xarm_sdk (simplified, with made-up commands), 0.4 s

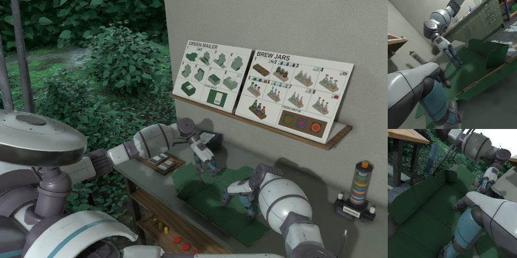R 748 -140 21, 1 2 -100, 12 99 2, 119, tips 22 -10 151, 30 130 154, 6 130 154. L 850 89 44, 4 -17 -98, 15 97 -16, 25, tips 24 -27 131, 25 -90 135, 8 -54 93. Camera -79 -652 918, 67 58 -46, 63 -77 -7
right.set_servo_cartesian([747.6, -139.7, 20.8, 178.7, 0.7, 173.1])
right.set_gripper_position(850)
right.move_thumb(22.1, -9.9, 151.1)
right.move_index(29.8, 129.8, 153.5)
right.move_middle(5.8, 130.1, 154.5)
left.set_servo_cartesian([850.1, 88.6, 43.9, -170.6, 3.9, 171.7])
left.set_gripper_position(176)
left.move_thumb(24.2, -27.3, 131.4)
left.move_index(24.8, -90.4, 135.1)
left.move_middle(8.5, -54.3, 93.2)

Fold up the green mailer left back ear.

right.set_servo_cartesian([748.1, -140.7, 5.9, 181.4, -0.1, 172.7])
right.set_gripper_position(848)
right.move_thumb(22.1, -8.8, 151.2)
right.move_index(30.0, 129.5, 153.6)
right.move_middle(2.9, 133.8, 155.4)
left.set_servo_cartesian([847.0, 63.4, 59.6, -160.6, 3.2, 172.4])
left.set_gripper_position(153)
left.move_thumb(25.6, -30.7, 132.2)
left.move_index(24.1, -89.6, 135.7)
left.move_middle(8.5, -54.5, 92.6)
